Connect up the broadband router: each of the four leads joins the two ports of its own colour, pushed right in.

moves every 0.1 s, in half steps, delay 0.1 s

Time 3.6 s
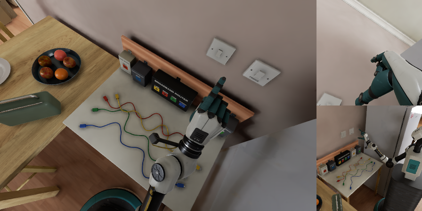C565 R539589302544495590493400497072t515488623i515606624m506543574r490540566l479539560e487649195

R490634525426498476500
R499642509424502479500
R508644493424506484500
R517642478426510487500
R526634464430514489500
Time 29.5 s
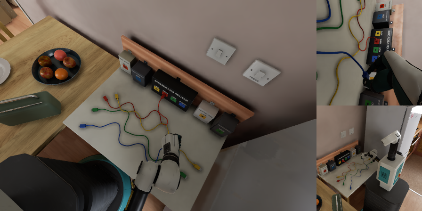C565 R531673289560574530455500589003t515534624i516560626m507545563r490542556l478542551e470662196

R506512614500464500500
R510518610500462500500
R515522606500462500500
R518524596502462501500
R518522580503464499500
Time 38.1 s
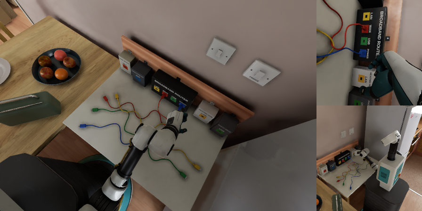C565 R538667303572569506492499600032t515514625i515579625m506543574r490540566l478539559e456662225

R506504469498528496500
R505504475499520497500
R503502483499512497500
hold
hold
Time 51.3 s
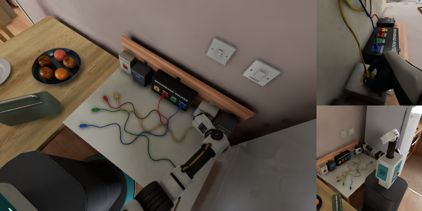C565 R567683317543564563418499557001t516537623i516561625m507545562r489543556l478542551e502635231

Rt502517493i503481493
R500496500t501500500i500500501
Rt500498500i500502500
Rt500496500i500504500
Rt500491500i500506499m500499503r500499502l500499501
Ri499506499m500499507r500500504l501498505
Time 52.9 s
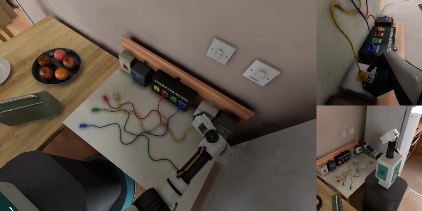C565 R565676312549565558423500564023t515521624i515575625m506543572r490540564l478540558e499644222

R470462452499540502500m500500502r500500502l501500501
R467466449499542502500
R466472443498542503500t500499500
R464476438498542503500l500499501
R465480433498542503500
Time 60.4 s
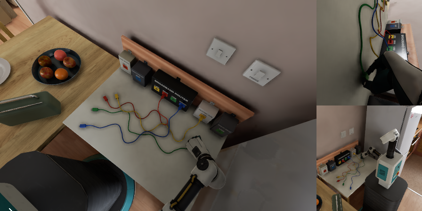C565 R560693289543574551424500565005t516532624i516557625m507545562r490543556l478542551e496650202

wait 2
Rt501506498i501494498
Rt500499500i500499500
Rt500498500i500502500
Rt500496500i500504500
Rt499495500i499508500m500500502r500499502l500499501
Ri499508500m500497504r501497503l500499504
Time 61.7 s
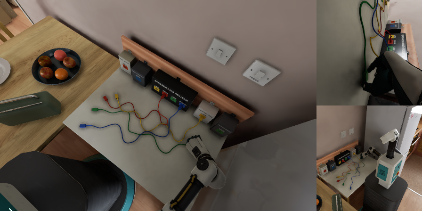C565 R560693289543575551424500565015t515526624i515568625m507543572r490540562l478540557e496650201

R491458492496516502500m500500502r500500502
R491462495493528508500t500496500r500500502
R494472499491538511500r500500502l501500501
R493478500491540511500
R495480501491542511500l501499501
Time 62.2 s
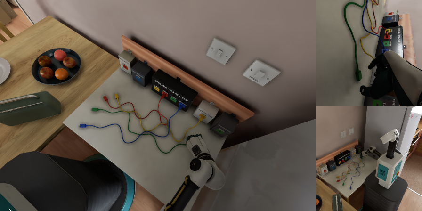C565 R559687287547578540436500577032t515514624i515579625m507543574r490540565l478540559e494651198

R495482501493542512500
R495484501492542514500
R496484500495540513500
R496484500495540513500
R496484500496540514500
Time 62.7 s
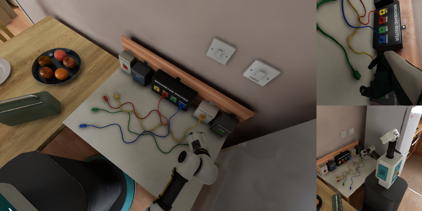C565 R558683286548586517468500595032t515514624i515579625m507543574r490540566l479539560e488656203

R496486502496542514500
R497486501498542515500
R497488501498542515500
R498488499501540514500
R498490499501540514500
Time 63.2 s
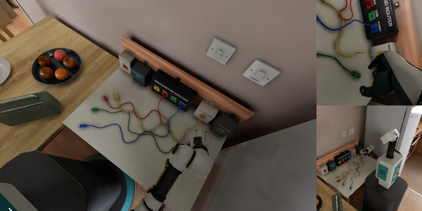C565 R557681286541591501498500600032t515514624i515579625m507543574r490540566l479539560e485657209

R500490500501540514500
R500490500501542514500
R500492500504540514500
R498492499506540513500
R500492500506540513500
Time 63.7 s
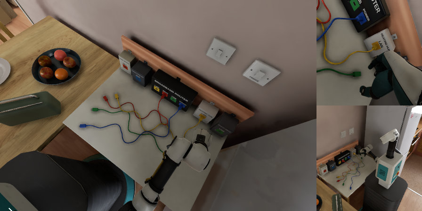C565 R557680286526596490534500594032t515514624i515579625m507543574r490540566l479539560e483657216

R500492500506542513500
R500494500506542513500
R499496497507540511500
R501496498510540510500
R498496499510542510500
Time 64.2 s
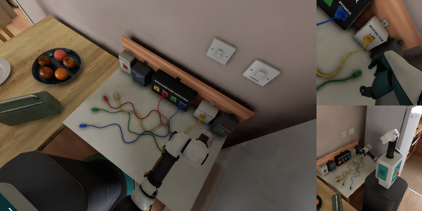C565 R557680285512599490564500577032t515514624i515579625m507543574r490540566l479539560e482657220

R500496500510542510500
R498496499511542509500
R501496498512540507500
R499498497514540508500
R501498498514540508500
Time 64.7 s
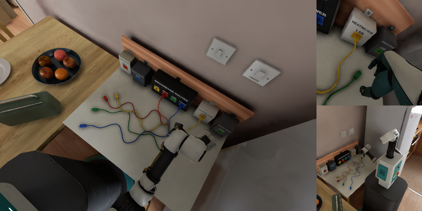C565 R558680285503600496584500554032t515514624i515579625m507543574r490540566l479539560e481657222

R500498500515542506500
R500498500514542504500
R498500499514540504500
R498500499514540504500
R498500499515540502500
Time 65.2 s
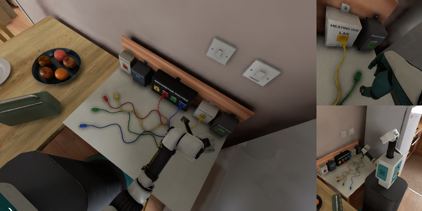C565 R558680286498600509598500520032t515514624i515579625m507543574r490540566l479539560e478657224

R498500499514542499500
R498500499514540499500
R497502501514540499500
R497502501514540499500
R497502501515542497500
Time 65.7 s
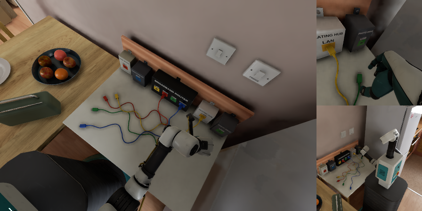C565 R558681286503598521599500486032t515514624i515579625m507543574r490540566l479539560e475658227

R497500501515542495500
R497502501515542495500
R497502501513540494500
R496502500513540494500
R496502500514540492500
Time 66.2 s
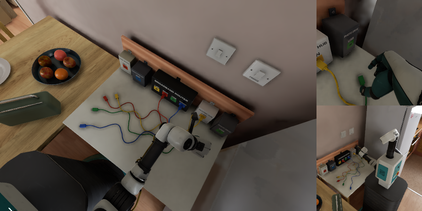C565 R559682287515594530589500454032t515514624i515579625m507543574r490540566l479539560e472658231

R496502502512542491500
R496504502512542491500
R496502502510542490500
R495502501511540488500
R495502504510540487500
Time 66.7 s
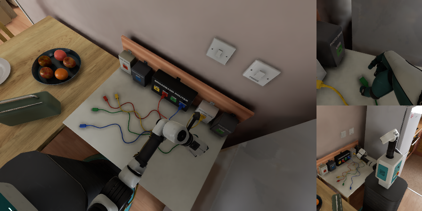C565 R559684287533589531568500427032t515514624i515579625m507543574r490540566l479539560e469656236

R495502501510540487500
R495502504507542488500
R496502502507538488500
R496500502504534489500
R496500500503526490500
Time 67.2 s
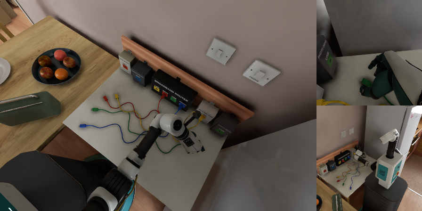C565 R559684288549584524544500410032t515514624i515579625m507543574r490540566l479539560e470653242

R496498502504520493500
R497500501502512497500
R497498501501506498500
hold
hold
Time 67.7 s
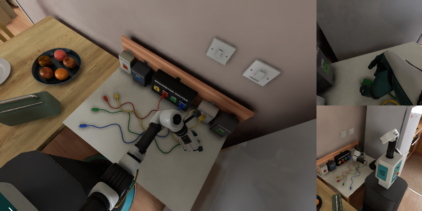C565 R559685288556581517530500405032t515514624i515579625m507543574r490540566l479539560e471650245

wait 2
R498510499t500505500i500495500
R498522499
R499532497500498500500t500505500i500495500
R498530499t500504500i500496500
R497524498t500504500i500496500
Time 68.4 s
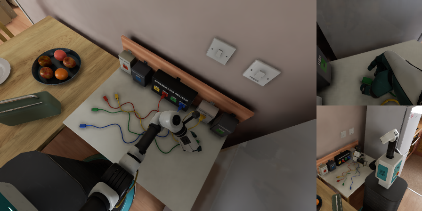C565 R559690288556581518530500405024t515519624i515574625m507543574r490540566l479539560e471650245

R496514500t500504500i500496500
R498506499t500504500i500496500
R498500499t500504500i500496500
Rt500505500i500496500
Rt500505500i500496500
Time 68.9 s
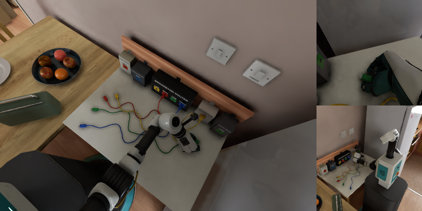C565 R559693288556581518531500405016t515525625i516568625m507543574r490540566l479539560e471650245

Rt500505500i500496500
Rt500505500i500495500
Rt499505500i500495500
Rt499505500i500495500
Rt499505500i500495500
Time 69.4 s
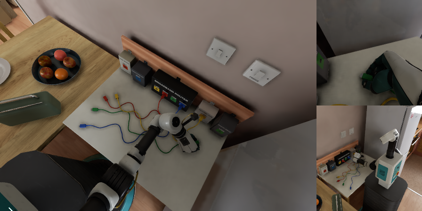C565 R559693288556581518531500405005t516532625i516561626m507543574r490540566l479539560e471650245

Rt500503499i501497499
Rt500508497i501493497m500500498r500501498l500501498
Rt501511496i502489496m500500497r500500497l500500497
Rt501507498i501494498m500500497r500500497
R498486499500498500500t500505499i501495499m500500497r500500497l501500497
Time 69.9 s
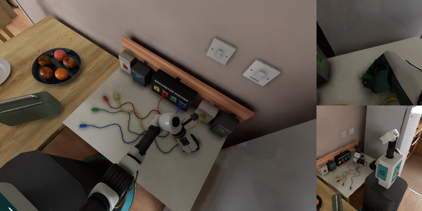C565 R559693288556581518531500405003t515533624i516560625m507543572r490540564l479539558e471650245

R501466498500494500500m500500497r500500497
R510448494500486500500m500500497l500501498
R523440492500474500500m500500497r500501498l500501498
R536444491500466500500
R546454492500460500500
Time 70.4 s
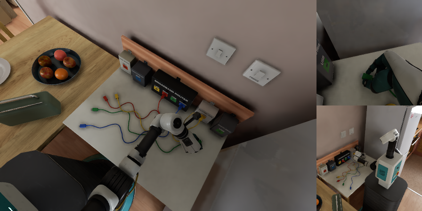C565 R562685287553581524541500409004t515533625i516560626m507544567r490540560l479540554e471653240

R555468497501460498500
R559482502501460498500
R558492508501462498500
R555498513499462497500t501506498m500501499r500501499
R546502517501466498500t501508498i500493498m500501498l500501499
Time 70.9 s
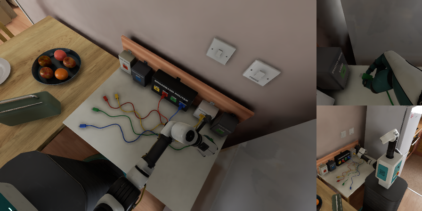C565 R575680288543581540568500427004t515533625i516560626m507544567r490541560l479540554e479653233

R534504517500470500500t501509497i501492497r499501498l500501498
R523504516500478500500t501510497i501490497m500500498
R517504514500486500500t501511496i502489496m500500498r500501498
R512500511500492500500t501507498i501493498l500500499
R505498507t501505499i501495499
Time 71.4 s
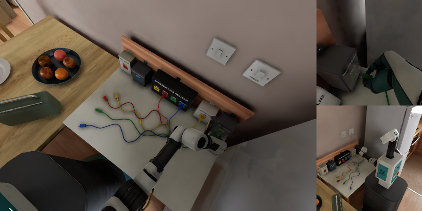C565 R582682292534581548581500441003t516534624i516560625m507545564r490542557l478541552e483651232

Rm500500501r500500501l500500501
Ri501495498
R497496498501500498500m499500502
hold
hold
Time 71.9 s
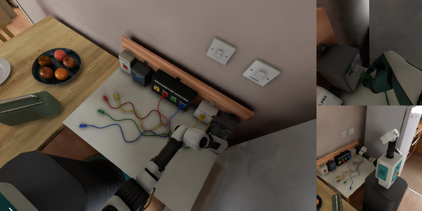C565 R583682293534581548582500443004t516533625i516560625m506545565r490542558l478541553e484650233

hold
hold
hold
hold
R500494504496496502500
R502494508493490505500
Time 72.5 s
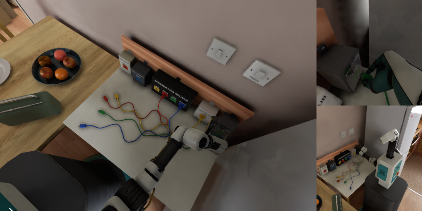C565 R583682293533581548582500443004t516533625i516560625m506545566r490542558l478541553e484650233

R505494512493492505500
R506496510
R503496511
R504496509
R503496511
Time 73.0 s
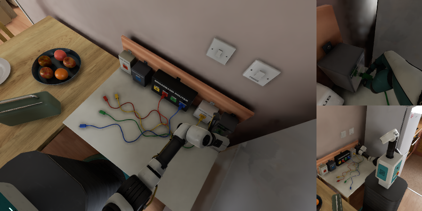C565 R585682295530583546584500446004t516533625i516560625m506545566r490542558l478541553e486647236

R503496511
R502496513t500507498i501493498
R497496498t501509497i501491497m500500499r500500499l501500499
Rt502509497m500500498
Rl500500499
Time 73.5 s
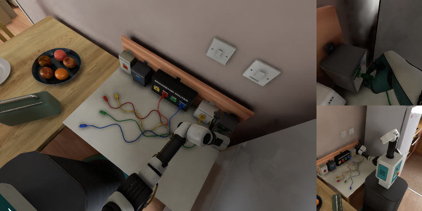C565 R585682296530583546584500446004t515534624i516560625m506545565r490542557l479541552e487646237

Rm500500498r499501499
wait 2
R496496502i501492498
R497496505t501514496i502487496m500500501
R497496510t502516495i503485495
R497498512t502517494i503482493
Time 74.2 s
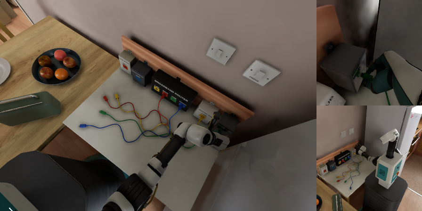C565 R585682296530583546584500446003t515534624i516560625m506545563r489543556l478541552e487646237

R499498518t503520492i504478491m500500499
R500496523t504523491i505475489
R501496526t504526489i505472487r500500499
R502496529t506528487i507469484
R502498529t507531485i507466482
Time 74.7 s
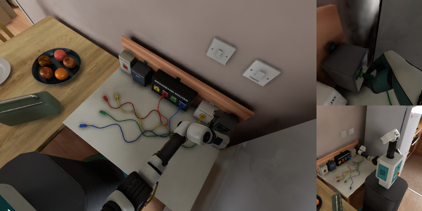C565 R585682297530584545584500445002t514536623i515560625m506545562r490543556l478541551e487644239

hold
R498498511t506531485
R497498498
R498498496
hold
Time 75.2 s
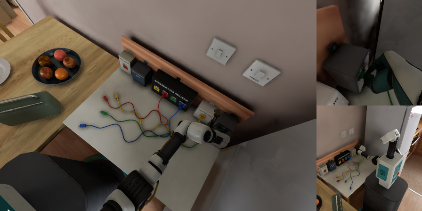C565 R586682298530584546584500445001t514537623i516561625m506545562r490543556l478541551e487645239

R496496502
hold
hold
R498496499500500500500
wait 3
Rt502520492i504479492
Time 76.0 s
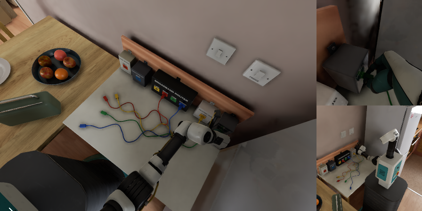C565 R586682298530584546584500446002t515536623i517560625m506545562r490543556l478541551e487645238

Rt500504499i500496499
R498496499500498500500t500498500i499502500
Rt500497500i499503500
Rt500493500i500506500m500500502r500499501l500499501
Rt500492500i499506500r500499502l501499504
Ri499503500m500499506r500498506l501499503
Rt500498501m500500506r500499504l501498504
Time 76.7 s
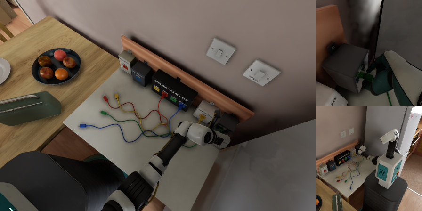C565 R586682297529584546584500446014t515527624i515567625m506544564r490542558l478540554e487645238

Rm500500504l501499504
Rm500500502r500500502l500499504
Rm500500502r500500502l500500503
Rm500500502r500500502
Rm500500502r500500502
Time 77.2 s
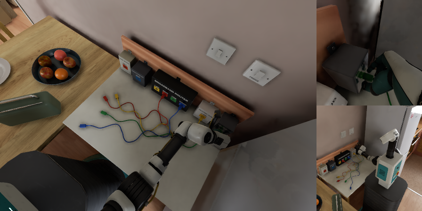C565 R586682297529584546584500446014t515526625i515568626m506544571r490541564l478539559e487645238

Rm500500502r500500502
Rm500500502r500500502
Rm500500502
Rm500500502
hold
R495494501
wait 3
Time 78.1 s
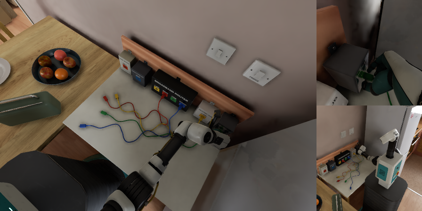C565 R586682298529584546584500446014t515526625i515568626m506543574r490541566l478539559e487645238

R492474491t500497500i500502500
R483450481t500488500i500512500
R466430462501498498500
R449428448503496499500
R432442433503494499500
